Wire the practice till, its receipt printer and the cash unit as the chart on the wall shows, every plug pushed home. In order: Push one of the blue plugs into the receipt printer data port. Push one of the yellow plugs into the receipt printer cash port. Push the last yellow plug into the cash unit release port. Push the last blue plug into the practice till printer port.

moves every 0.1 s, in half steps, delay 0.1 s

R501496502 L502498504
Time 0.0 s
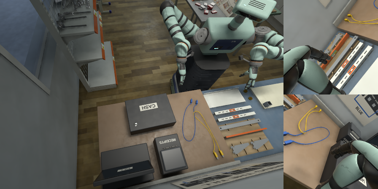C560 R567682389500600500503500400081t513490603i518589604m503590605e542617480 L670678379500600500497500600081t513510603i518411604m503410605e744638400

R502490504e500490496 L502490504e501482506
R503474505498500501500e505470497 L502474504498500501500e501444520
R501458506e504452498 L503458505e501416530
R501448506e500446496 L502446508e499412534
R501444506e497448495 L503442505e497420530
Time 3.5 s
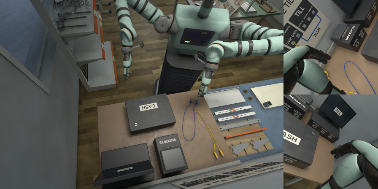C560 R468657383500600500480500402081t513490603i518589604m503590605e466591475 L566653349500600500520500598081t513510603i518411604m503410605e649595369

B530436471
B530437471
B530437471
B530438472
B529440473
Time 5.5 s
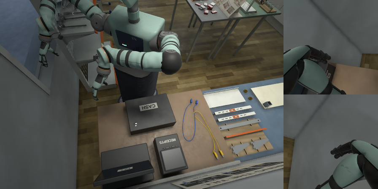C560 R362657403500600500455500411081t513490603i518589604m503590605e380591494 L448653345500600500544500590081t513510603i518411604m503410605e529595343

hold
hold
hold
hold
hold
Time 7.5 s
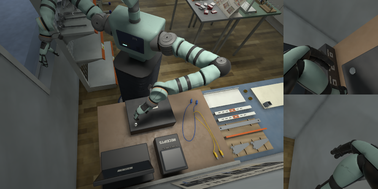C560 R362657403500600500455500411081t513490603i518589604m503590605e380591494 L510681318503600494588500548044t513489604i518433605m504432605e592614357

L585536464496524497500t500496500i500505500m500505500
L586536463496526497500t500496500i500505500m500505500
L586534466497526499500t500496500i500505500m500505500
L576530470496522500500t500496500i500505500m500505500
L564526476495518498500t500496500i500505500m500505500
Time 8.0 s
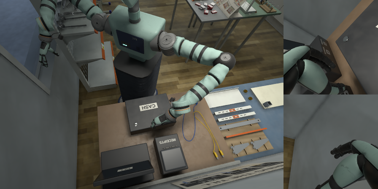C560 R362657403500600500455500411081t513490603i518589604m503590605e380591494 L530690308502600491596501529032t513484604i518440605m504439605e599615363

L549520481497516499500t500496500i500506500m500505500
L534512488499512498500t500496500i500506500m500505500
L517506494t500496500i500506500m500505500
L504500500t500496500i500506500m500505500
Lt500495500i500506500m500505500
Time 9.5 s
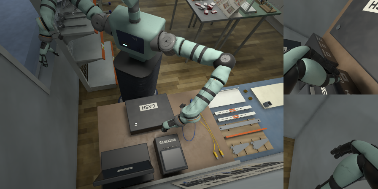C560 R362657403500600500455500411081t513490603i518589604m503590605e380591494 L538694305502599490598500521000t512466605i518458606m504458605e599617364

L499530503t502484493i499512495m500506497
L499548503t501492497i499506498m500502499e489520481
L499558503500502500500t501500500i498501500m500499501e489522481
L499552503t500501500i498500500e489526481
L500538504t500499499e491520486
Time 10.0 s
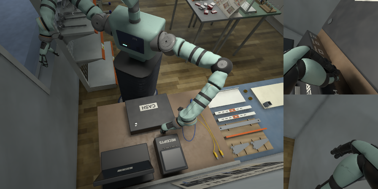C560 R362657403500600500455500411081t513490603i518589604m503590605e380591494 L538708305502600490598500520000t512466604i518458605m503459605e597622360

L502522499i500502499m500501499
L505506487t501496499
L506498480
L505496478
L506498475
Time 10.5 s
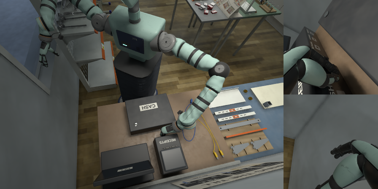C560 R362657403500600500455500411081t513490603i518589604m503590605e380591494 L538710301502600491598500520000t512465604i518458605m503460604e595625357

L506498475
L508496472
L508498474
L507498479
hold
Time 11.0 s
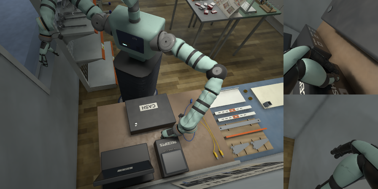C560 R362657403500600500455500411081t513490603i518589604m503590605e380591494 L539710297502600490598500520000t512465604i518458605m504460604e593627355

L498498496
L486498507503498501500
L471496518505500502500
L458496529508500503500
L454496533508500503500
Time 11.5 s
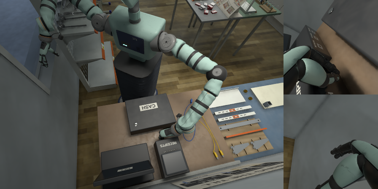C560 R363657402500600500455500411081t513490603i518589604m503590605e380591494 L533710300501600494598500520000t512465604i518458605m503459604e592627354

L454496533508500503500
L461496530507500501500
L470496521505500502500
L482496518504500500500
L491496522
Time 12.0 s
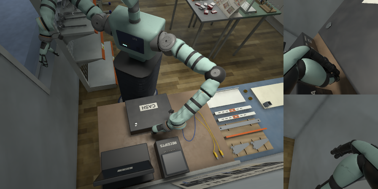C560 R362657403500600500455500411081t513490603i518589604m503590605e380591494 L524710307500600500598500520000t512465604i518458605m503459604e590626353

L495498527e501488502
L494498529
L491498537
L489496547
L488496554
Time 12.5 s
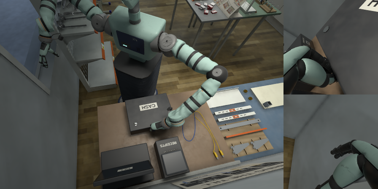C560 R363657401500600500455500411081t513490603i518589604m503590605e381590494 L523710311500600501598500522000t512465604i517458605m503459604e591623354

L488496553t501497498
L492496535
L498496510
L502486495
L504466489
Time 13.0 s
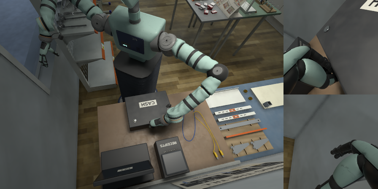C560 R363657403500600500455500411081t513490603i518589604m503590605e381590495 L522709315500600501598500521000t512465603i518458605m503459604e592623354

L504450489
L501444493
L501446497
L502452499
L501466502
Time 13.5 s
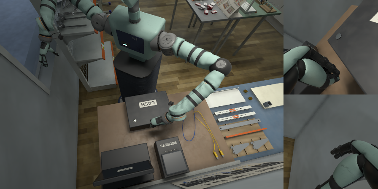C560 R362657403500600500455500411081t513490603i518589604m503590605e380591494 L523695313500600500598500520000t512465603i518458605m503459604e594617358

L501484502
L501494502
hold
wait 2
Le505512502
Le512524506
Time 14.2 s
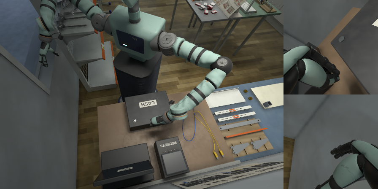C560 R362657403500600500455500411081t513490603i518589604m503590605e380591494 L522694313500600500598500520000t512465603i518458605m503459604e595618358

Le511532504
Le511534504
Le511534504
Re499500498 Le510538506
Le511544508
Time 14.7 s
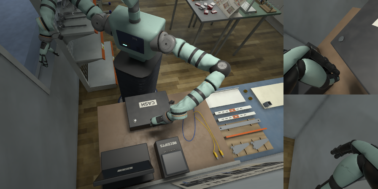C560 R362657403500600500455500411081t513490603i518589604m503590605e380591494 L523694313500600500598500520000t512465603i518458605m503459604e598627360

Le508550507
Le505554506
Le504562509
Le501574511
L498496501e494580512
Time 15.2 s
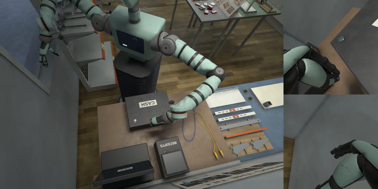C560 R362657403500600500455500411081t513490603i518589604m503590605e381590494 L523694313500600500598500520000t512465603i518458605m503459604e600643363

Lt500497500e488586512
L511496508500502500500t500499500i500501500m500499500e491572518
L529492519500506500500t500505501i501494501m500492501e509534527
L546490531500508500500t500513501i501485502m500484502e528498535
L562494541502510499500t500515500i500484500m500484500
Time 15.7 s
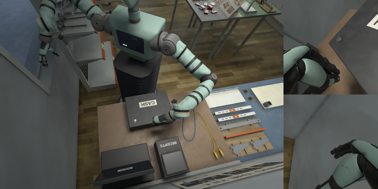C560 R362657403500600500455500411081t513490603i518589604m503590605e380590494 L530693318500600500599500516010t512472605i519451607m503449606e602656370

L572496548503514501500t501511500i499487500m500489500
L578496551503514501500i499493498
L582498556504516498500i499497498
L582498556504516498500e529494564
L581502554504516500500
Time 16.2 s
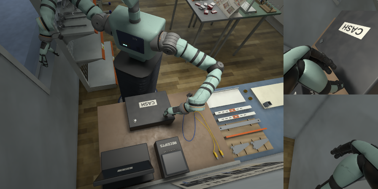C560 R362657403500600500455500411081t513490603i518589604m503590605e380591494 L553693332499600502600501503026t513480604i518441605m503441605e613652388

L581508554504516500500
L581516554504516498500
L579524553504514498500
L575532550504514498500
L574538549504514498500
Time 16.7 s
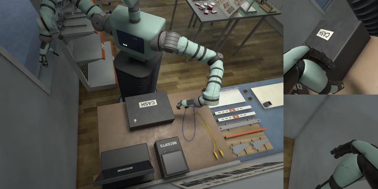C560 R362657403500600500455500411081t513490603i518589604m503590605e380591494 L573699344500600504600501491027t513481604i517441605m503441605e617653406

L575540550504514498500
L575542550504514498500
L566540546504514498500
L557536539502512499500
L546530531502510499500
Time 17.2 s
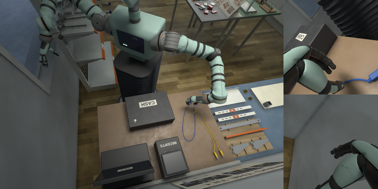C560 R363657403500600500455500411081t513490603i518589604m503590605e380591494 L594711357501600506598501478027t513481604i517441605m503441605e618655417

L534524524502508499500
L520514515
L507504505
hold
hold
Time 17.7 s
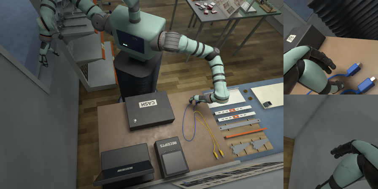C560 R363657403500600500455500411081t513490603i518589604m503590605e380591494 L598714360501600507597500475027t513481604i517441605m503441605e617656418

hold
hold
L500504513
L501514526500502500500
L501520530
L500524531499502498500
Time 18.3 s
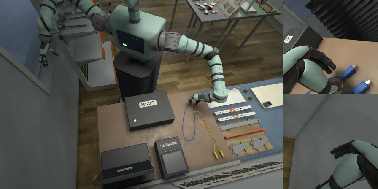C560 R363657403500600500455500411081t513490603i518589604m503590605e380591494 L598717364501600507597500474027t513481604i517441605m503441605e617658422

L501530524e489524519
L500530513e488528508
L498522505
L499512503
L501504502
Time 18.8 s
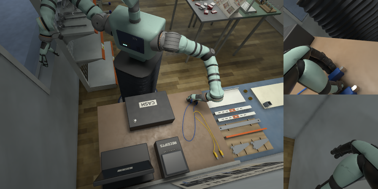C560 R363657403500600500455500411081t513490603i518589604m503590605e380591494 L598725367502600507597500474027t513481604i517441605m503441605e614663425

hold
hold
Lt500497500i500502500m500503500
Lt500495500i500504500m500505500
Lt500495500m500505500
Lt500496500i500504500m500505500
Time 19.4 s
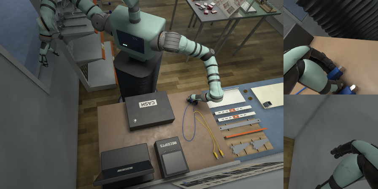C560 R363657403500600500455500411081t513490603i518589604m503590605e380591494 L598725367502600507597500474018t513476604i517445605m503446605e614663425

Lt500496500i500504500m500505500
Li500504500m500505500
Lt500496500i500504500m500506500
Lt500496500i500504500m500506500
Lt500501500i500504500m500501499
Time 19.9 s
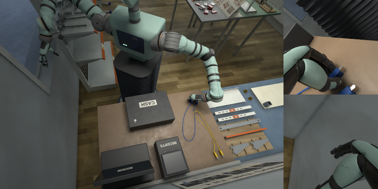C560 R363657403500600500455500411081t513490603i518589604m503590605e380591494 L598725367502600506597500474009t513473605i517450605m503452606e614663425

hold
Lt500493498i500503499m501504498
Lt501485495i500505497m501506498
Lt501481494i500508497m501507498
hold
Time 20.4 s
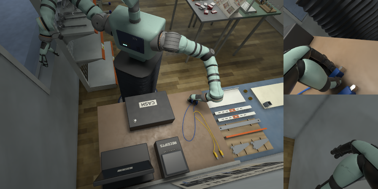C560 R363657403500600500455500411081t513490603i518589604m503590605e380591494 L598725367502600506597499474007t513472604i518451605m504453605e614663425

Li499509497m500507497
Lt501485494
Lm500508496
L500496500
L500492500
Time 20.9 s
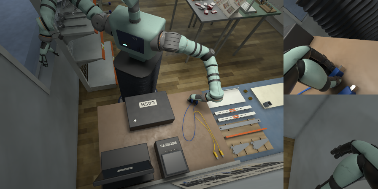C560 R363657403500600500455500411081t513490603i518589604m503590605e380591494 L598725367502600506597499474007t514471604i517451605m503453605e614663425

L500488500
L501482502
L499474503
L498464501
L499458498502498499500
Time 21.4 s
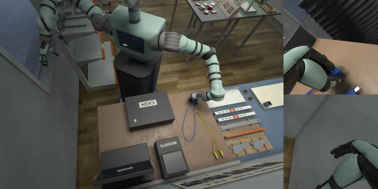C560 R363657403500600500455500411081t513490603i518589604m503590605e380591494 L598719367503600506597499474007t514471604i517451605m503453605e616659425

L497462488500488496500
L493470481498478492500
L491478476499472489500
L489482472498468487500
L488486470498466487500
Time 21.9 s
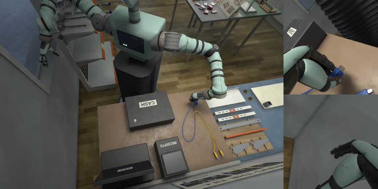C560 R363657403500600500455500411081t513490603i518589604m503590605e380591494 L596711361511599508599489498007t514471604i517451605m503453605e617655425

L488488470500466487500e499504494
L488486470500466487500t500485495
L486486471500466487500
L486488471503466488500
L487488473505466487500
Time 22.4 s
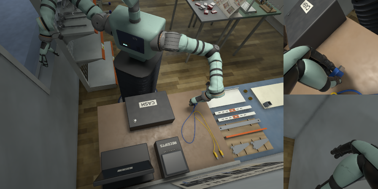C560 R363657403500600500455500411081t513490603i518589604m503590605e380591494 L593709353519597514594477527007t514471604i517451605m503453605e618654422

L485488474505466487500
L484488472506466488500
L486486471506466488500
L485488474506466488500
L485488474508466489500
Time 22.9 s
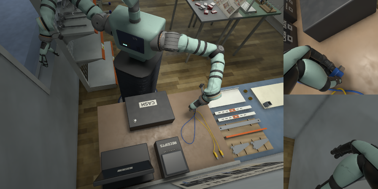C560 R363657403500600500455500411081t513490603i518589604m503590605e380591494 L589706346525593527576464554007t514471604i517451605m503453605e620647413

L485488474508466489500
L483488475509466491500e498474454
L483486475509466491500e496474455
L486486476509466491500
L484488476510466493500
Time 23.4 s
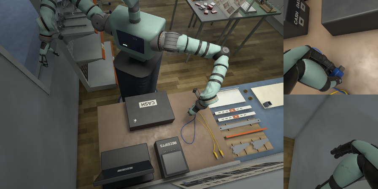C560 R363657403500600500455500411081t513490603i518589604m503590605e380591494 L584703338521587545549451572007t514471604i517451605m503453605e619638399

L482488477511466495500
L482488477511466495500
L484488476512466497500
L483486479512466497500t499485495m501508496
L482488480513466496500
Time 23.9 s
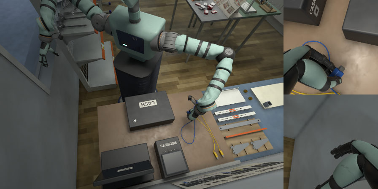C560 R363657403500600500455500411081t513490603i518589604m503590605e380591494 L578701332507579560521440577007t513471604i517451605m504453605e614627386

L482488480513466498500
L482488480513466500500
L483488479513466500500e479486466
L484486481512466501500
L482490482512466503500
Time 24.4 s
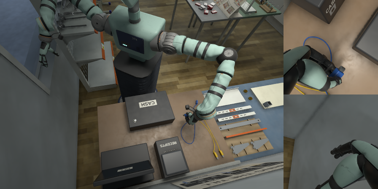C560 R362657403500600500455500411081t513490603i518589604m503590605e381591494 L573698326485571569496430571007t513472604i517451605m504453605e608621375

L481490485512466503500
L480490485512468503500
L480490485511468504500
L480492485512466506500
L478492486512466506500
